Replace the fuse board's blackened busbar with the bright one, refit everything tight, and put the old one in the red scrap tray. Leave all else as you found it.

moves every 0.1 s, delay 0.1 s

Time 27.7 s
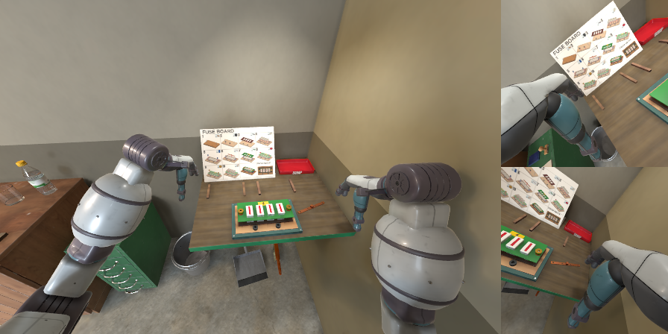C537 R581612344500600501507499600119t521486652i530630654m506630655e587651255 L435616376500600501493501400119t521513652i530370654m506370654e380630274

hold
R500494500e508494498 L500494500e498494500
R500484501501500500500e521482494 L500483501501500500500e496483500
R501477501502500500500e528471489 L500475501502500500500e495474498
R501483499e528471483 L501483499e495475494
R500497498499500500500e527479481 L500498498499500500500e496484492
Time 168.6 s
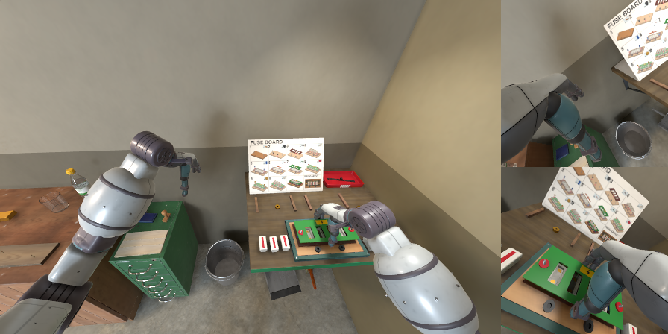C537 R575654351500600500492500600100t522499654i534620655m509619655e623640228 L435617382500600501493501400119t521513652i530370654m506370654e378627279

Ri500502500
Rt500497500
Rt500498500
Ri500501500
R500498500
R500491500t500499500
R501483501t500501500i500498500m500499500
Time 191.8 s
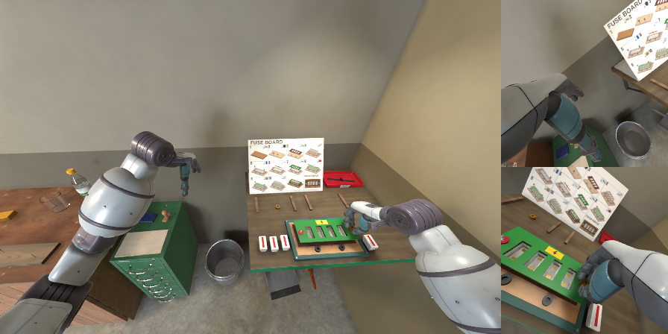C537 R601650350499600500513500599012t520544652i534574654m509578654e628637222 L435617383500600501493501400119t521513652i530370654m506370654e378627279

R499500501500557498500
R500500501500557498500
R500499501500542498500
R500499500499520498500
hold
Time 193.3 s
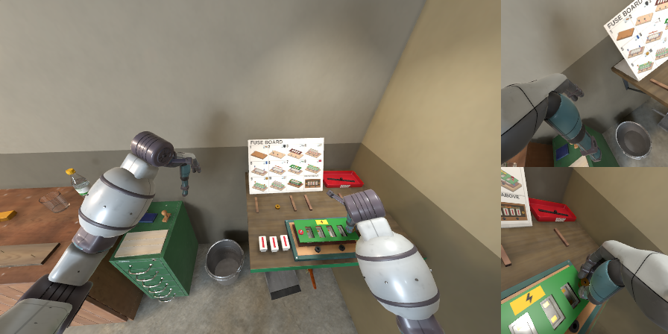C537 R601650351500600500585500553019t518540653i534577654m509582655e606650237 L435617383500600501493501400119t521513652i530370654m506370654e378627279

Rt502495500i499506500m500501499
R500501500500499500500t502498500m500498499
R500501500500483500500i500500501m500498500
R500501499500461500500i500499500m500498500
R501500498500447501500
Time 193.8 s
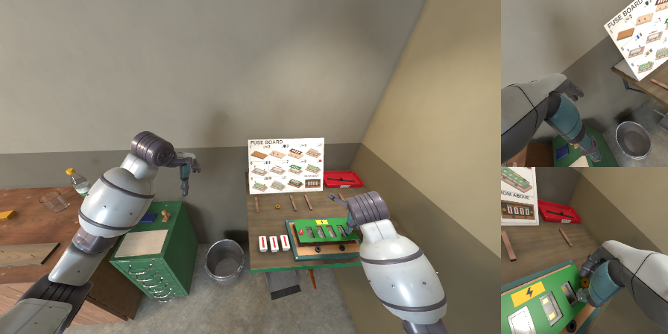C537 R601650350501600500569500573027t521535653i534582655m509582654e613647231 L436617383500600501493501400119t521513652i530370654m506370654e379627279

R502499498500444501500i500499500
R501498499501460502500t500501500i500498500m500498500
R500499500501481502500t500504500i500496500m500495500
Ri500495500
Ri500495500m499500500
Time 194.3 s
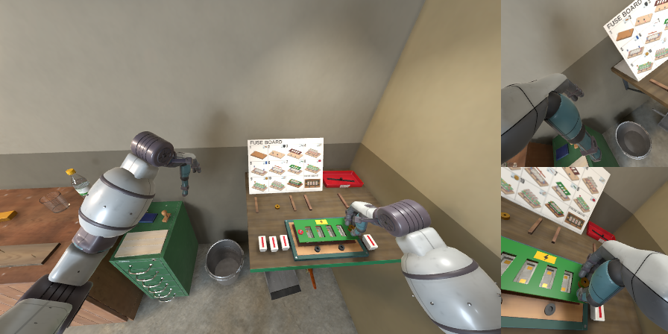C537 R601650350500600500519500598020t521537653i534578655m509578655e629636221 L435617383500600501493501400119t521513652i530370654m506370654e378627279

Rt500503500i500495500m500501500
Ri500495500
Rt500503501i500499500
Rt500503501
Rt500504500i500500499
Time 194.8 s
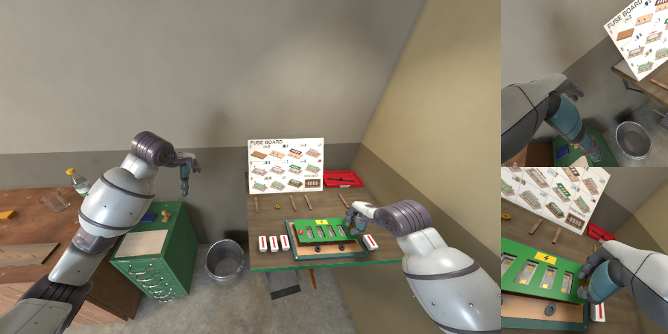C537 R601650350500600500519500598016t521541654i534576655m509580655e629636221 L435617383500600501493501400119t521513652i530370654m506370654e378627279

Rt501506498i499494499m500496499
Rt502515495i498489497m499492497
R500500500t502519493i498487496m499489496
R500500500500507500500t502518494m499491496
R500500500500527500500t502518494m500491497
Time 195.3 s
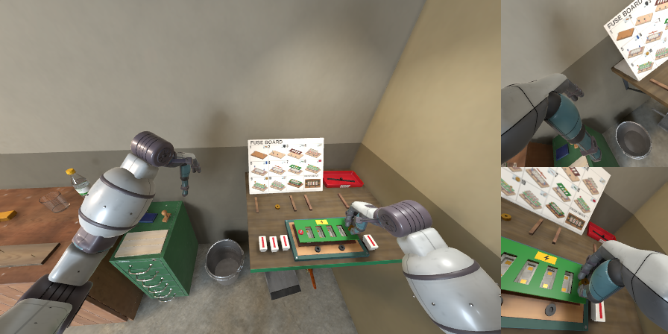C537 R601650350500600500522500597012t521543653i534573655m508578654e628637222 L435617383500600501493501400119t521513652i530370654m506370654e378627279

R500500501500546499500t503519493i498488496m500490496
R500499502500556498500t504522492i497488496m500489496
R500499501500551498500t505524491i497487496m499487495e453523542
R500499500500530499500t506527490i497487495m499486494
R501499499499511499500t509526490m499484493
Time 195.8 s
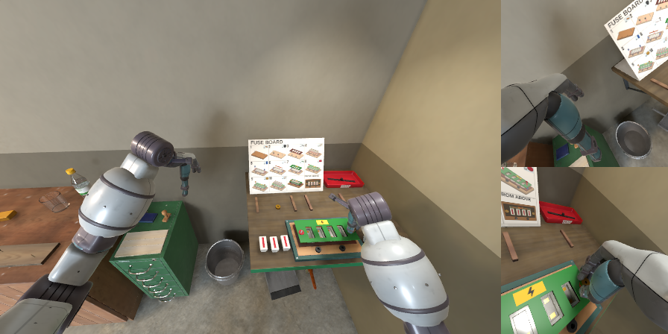C537 R601650350499600501584500554011t517543652i534570654m509579655e607650236 L436617382500600501493501400119t521513652i530370654m506370654e379627278

Rt510527490i497490496
hold
Rt506518495i498493498m499489496
Rt501504499i500498499m500497499
Rt500499500i501500500m499500500
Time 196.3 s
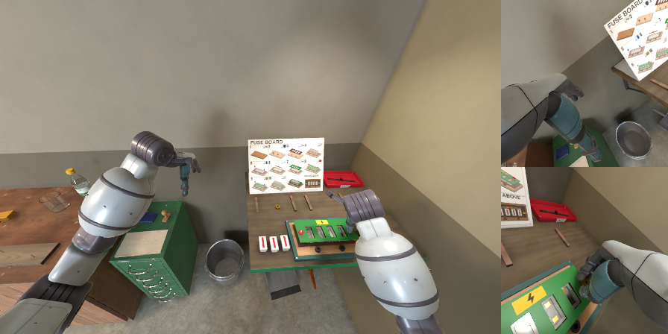C537 R600650351500600500585500553012t517543653i535570654m509580655e606650237 L435617382500600501493501400119t521513652i530370654m506370654e378627279

Rm500501500
Rt501499500i499500500
Ri499501500
Rt500496499i499504499m500503499
Rt502494500i500509499m500505499
Rt503495500i500511499
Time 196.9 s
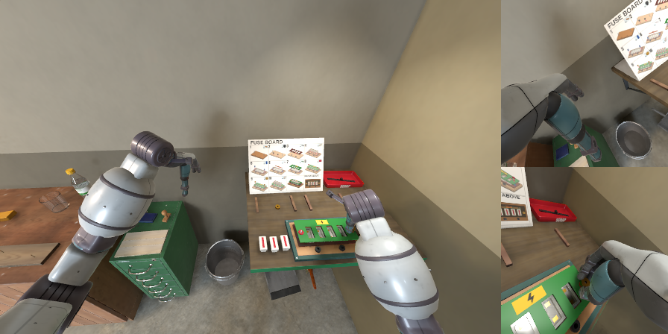C537 R600650351500600500585500553021t517538652i535574654m509584654e606650237 L435617382500600501493501400119t521513652i530370654m506370654e378627279

Rt503497501i499511500m500501500
R501496499t502497501i498507501m500501500
R500485500i499502501m500499500
R497477502500497500500t501498500i500499501
R489482506500490500500m500498500
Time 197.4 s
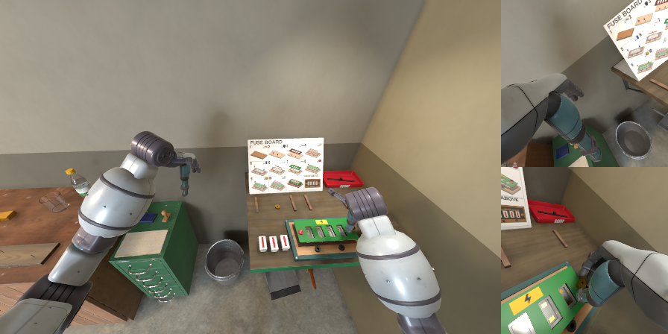C537 R600644351500600500584500554031t520534653i534585654m509586654e606649240 L435617383500600501493501400119t521513652i530370654m506370654e378627279

R481492511499484500500t501499500m500498500
R472497516500481500500e505496509
R466498519500481500500e502496513
R462500521500481501500
R460500523500481501500
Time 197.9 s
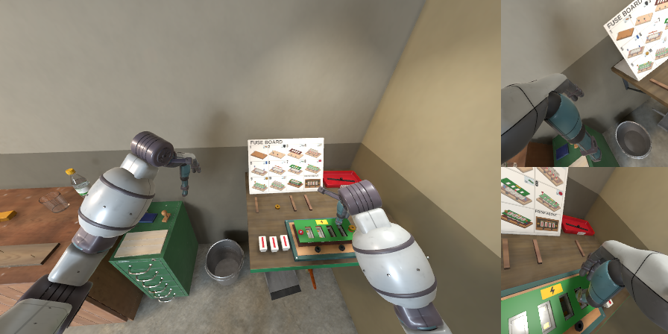C537 R586642359501600500563500577031t521533653i534584655m509584654e607647246 L435617382500600501493501400119t521513652i530370654m506370654e378627279

R458502524500481501500
R457502524500481501500
R457503524501481501500
R457504524501481501500
R457506524500481501500e492496520
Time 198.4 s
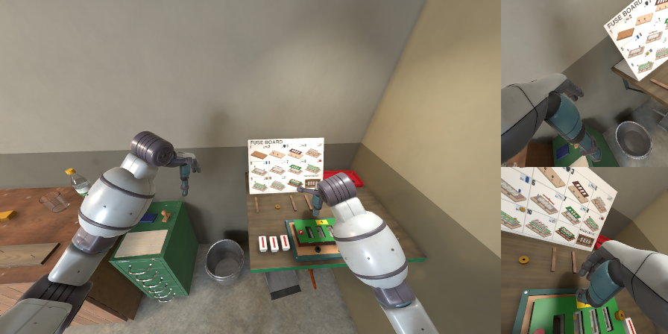C537 R564643371501600500534500594031t521533653i534584655m509584654e602646257 L435617382500600501493501400119t521513652i530370654m506370654e378627279

R457507524500481501500
R458509524501481501500
R459511523501481502500
R461512522500481502500
R463515521500481501500
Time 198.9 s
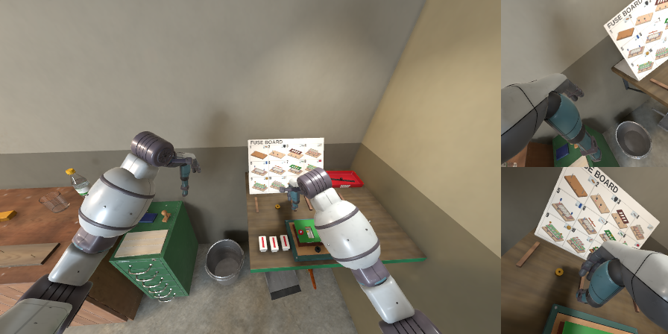C537 R542647383501600499500501600031t521533653i534584655m509584654e596643268 L435617383500600501493501400119t521513652i530370654m506370654e378627279

R468519519501481501500
R474522515501483501500
R485522509501487502500
R493519504500492502500
R498512500500497501500
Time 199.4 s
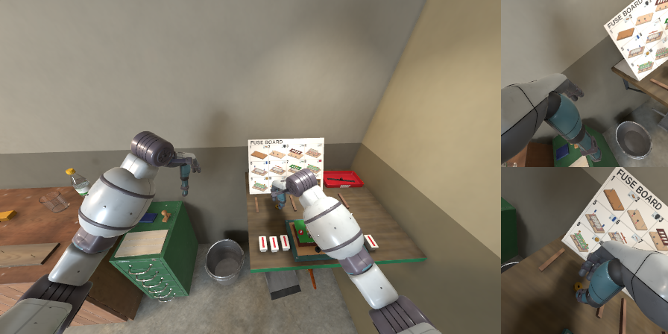C537 R531657389500600500474500597031t521533653i534584655m509584654e594642272 L435617383500600501493501400119t521513652i530370654m506370654e378627279

hold
hold
hold
R501506501
R501511501
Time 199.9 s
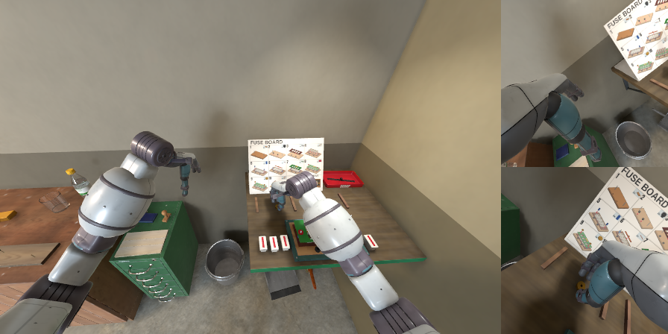C537 R530659389500600500474500596031t521533653i534584655m509584654e594643271 L435617383500600501493501400119t521513652i530370654m506370654e378627279

R501512500
R500508500
R500505500
hold
hold
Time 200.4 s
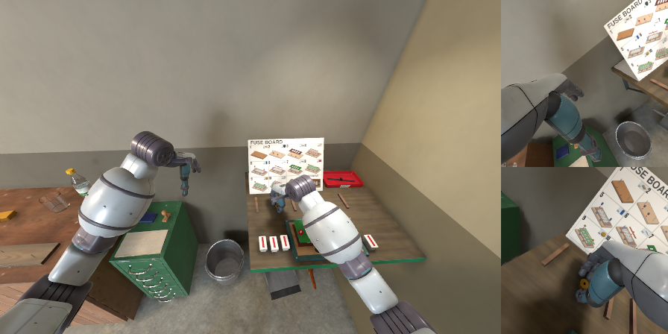C537 R530663389500600500474500596031t521533653i534584655m509584654e594644270 L435617383500600501493501400119t521513652i530370654m506370654e378627279

Rt500502500i500498500m500499500
Rt500505500i500495500m500495500
Ri500495500
Rt500505500i500495500m500495500
Rt500504500i500495500m500495500
Rt500504500i500495500m500495500
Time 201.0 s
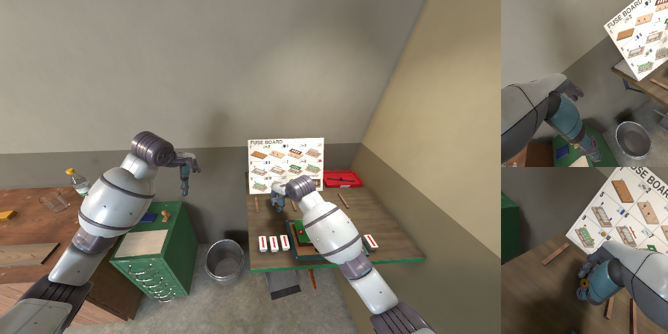C537 R530663389500600500474500596019t522538653i534577655m509578654e594644270 L435617383500600501493501400119t521513652i530370654m506370654e378627279

Rt500499500i500494500m500498500
Rt500499500i500494500m500501500
Ri499496500
Rt501508498i499499499m499497499
Rt501513497i499498498m499494498
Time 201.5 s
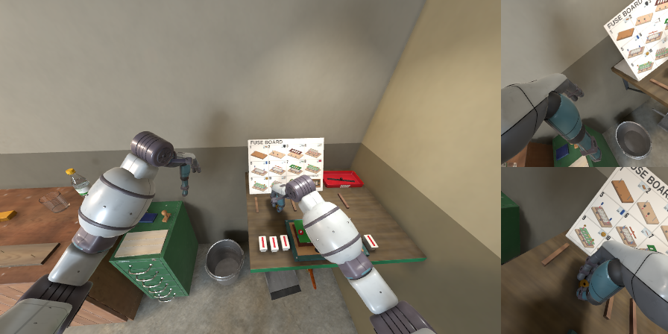C537 R530663389500600500474500596017t521537654i534572655m509577655e594644270 L435617383500600501493501400119t521513652i530370654m506370654e378627279

Rt501510498i499499499m499495499
R501498500i499496499m500496499
R501486498500499500500t500509498i499495499
R503474494500497500500i499494498m500495498
R507466482500495500500t500511497m500494498
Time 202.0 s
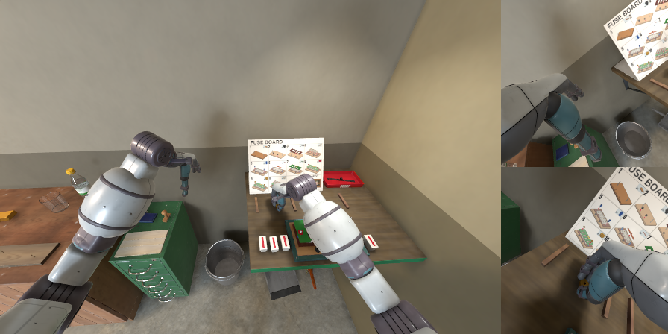C537 R531658388500600500472500596014t522540653i534573655m509576655e595643270 L435617383500600501493501400119t521513652i530370654m506370654e378627279

R513467468500493500500
R517473457500492500500t501513496i499494498m500493497
R520480452499491501500t501514496i499493498
R521488449499491501500
R521492449499491500500
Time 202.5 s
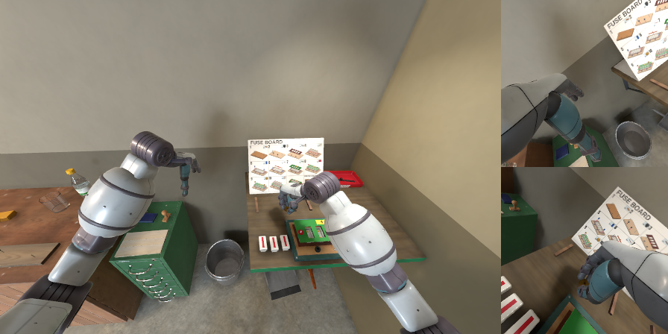C537 R540645367500600501459499591013t521541653i534573655m509576655e611640258 L435617383500600501493501400119t521513652i530370654m506370654e378627279

R519496452499491500500
R517499458498492500500
R513502467498493500500
R509504477499494500500
R505504488
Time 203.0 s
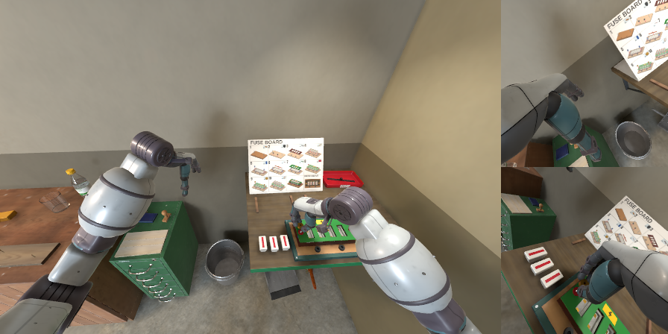C537 R548645348500600501447499585013t521540653i534572655m509576655e625636242 L435617383500600501493501400119t521513652i530370654m506370654e378628279

hold
hold
R500500500499500500500
R500500500
R500501501
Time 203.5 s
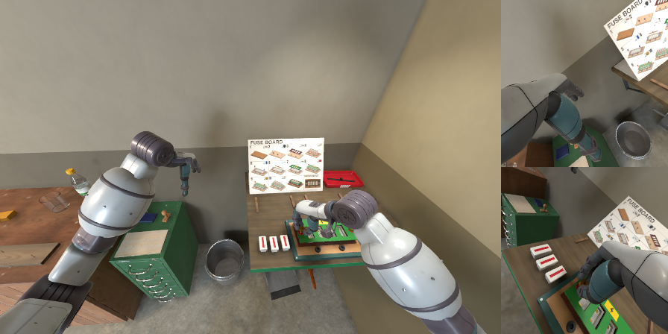C537 R549645347500600500446500584013t521540653i534572655m509576655e626636241 L435617383500600501493501400119t521513652i530370654m506370654e378627279

R500503501
R500505501
R500507501
R499507500
R500505500
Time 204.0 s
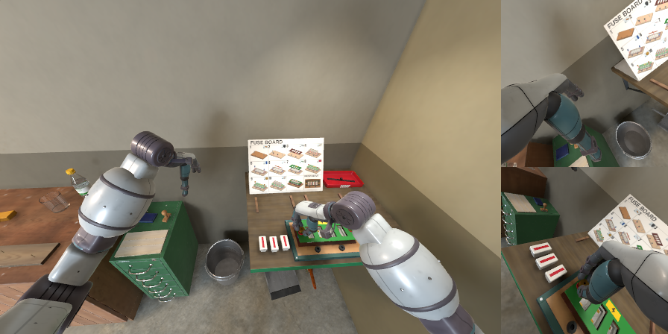C537 R549648347500600500446500584013t521540653i534572655m509576655e625636240 L435617383500600501493501400119t521513652i530370654m506370654e378627279

R500503500
hold
hold
R500501500500522500500t502520494i498491497m499490496
R499502500500545500500t502522492i498490496m499489495e459532492
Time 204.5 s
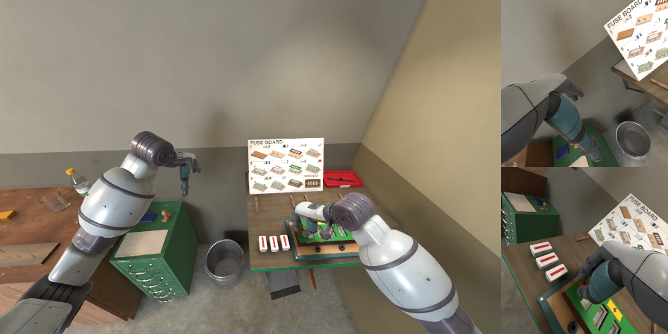C537 R548649347500600500455500589013t522540653i534572655m509575654e623638239 L435617383500600501493501400119t521513652i530370654m506370654e378627279

R499501500501556499500t502523492i498489496m499488495
R499501500501557498500
R499501501500557498500
R499501500500553498500t501517495i498491497m499491497
R499500500500535498500t500506498i499497499m500497499
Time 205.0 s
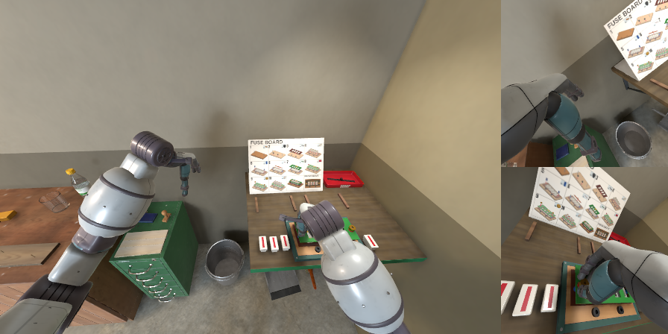C537 R549649347499600500550501586012t522541653i534572655m509575654e591655242 L435617382500600501493501400119t521513652i530370654m506370654e378627279

Rt500499500i500501500m500501500
hold
Rt501500500i500501500
Rt500499500i500501500m500501500
Rt500497500i500503500m500503500
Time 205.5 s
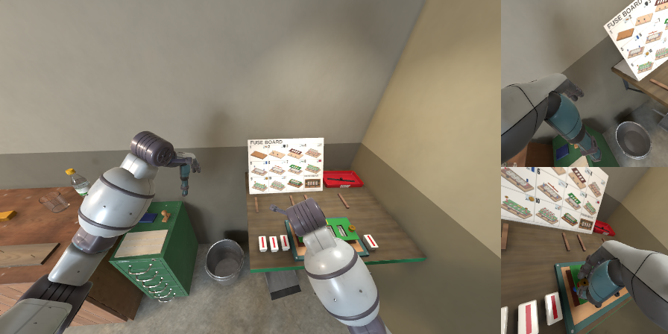C537 R548648347500600500560500580016t522539653i534575655m509577654e586656244 L435617382500600501493501400119t521513652i530370654m506370654e378627279

Rt500494500i499507500m500505500
Rt500496500i499508500m500506500
Ri499505500m500503500
R501500500i500501500m500499500
R502501502m500498500
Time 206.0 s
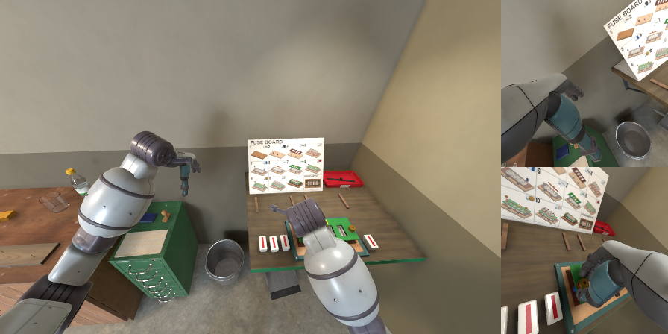C537 R548649347500600500560500580027t522535653i533582655m509583654e587656244 L435617382500600501493501400119t521513652i530370654m506370654e378627279

R503501505
R499500512500497500500
R494500518500492500500
R498500521500490500500
R506500520500490500500t501504500e514493508
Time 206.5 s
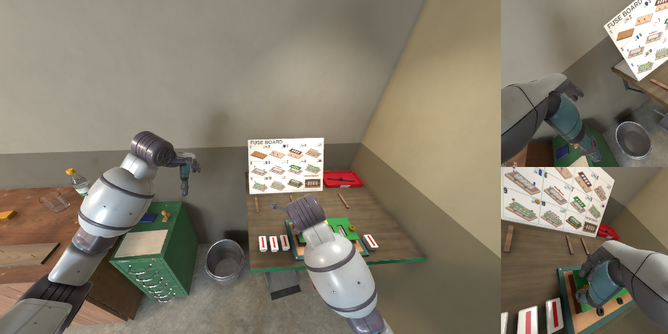C537 R548649353501600500553500585030t522531654i534581655m509581654e588655248 L435617383500600501493501400119t521513652i530370654m506370654e378627279

R514500513501490501500t500505499e521492500
R519500505501490501500t498505499
R518501494500490501500t496504499
R514500486500489500500t492500500
R505501480500489500500t493496501
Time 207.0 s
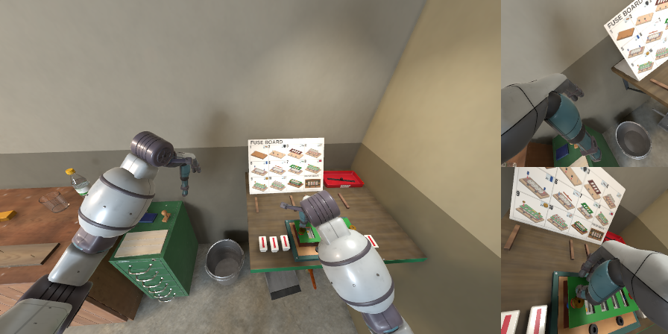C537 R555649355500600500537500593018t524543651i534581655m509581654e598652244 L435617382500600501493501400119t521513652i530370654m506370654e378627279

R495501479500489500500t494492502
R485501484500490500500t498490502
R478501492500490500500t501490502
R477501502500490501500t504493501
R481500511500490501500t505497501
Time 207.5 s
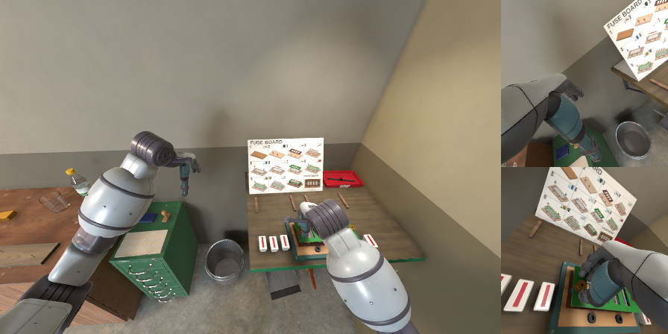C537 R548649349500600500520500598030t517531654i534581655m509581654e601651241 L435617383500600501493501400119t521513652i530370654m506370654e378627279

R489500518500490500500t505500500
R498500520499490500500t503502500
R507500517500490501500t502504499
R515500511500490501500t500505499
R519500502500490501500t497506499
